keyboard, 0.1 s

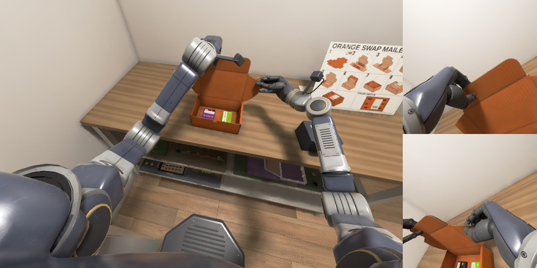R 242 353 537, -90 18 39, 40 -1 92, 0, tips 15 38 123, 21 51 124, 3 51 125, -12 51 122, -27 50 109. L 58 279 580, 14 82 56, -19 58 -79, 0, tips 15 -36 124, 20 -51 124, 5 -51 124, -13 -52 122, -28 -61 109. Base. Head 12 53. Camera 539, 0 80 60, 100 0 0

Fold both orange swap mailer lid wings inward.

L> a1 f1 s3 i5 l1 ring 0 2 0 little 0 1 0
